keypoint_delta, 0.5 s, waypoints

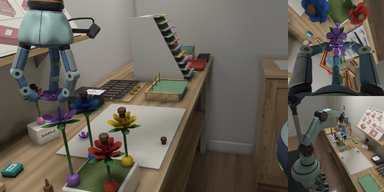R -191 156 463, -14 99 -5, 10 -3 -99, 42, tips 0 -28 146, 25 15 147, -25 15 147. Base. Camera 1236, -3 36 93, 100 7 0

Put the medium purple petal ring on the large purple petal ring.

R504517503500500496499501505t500502499i499499500m500499500
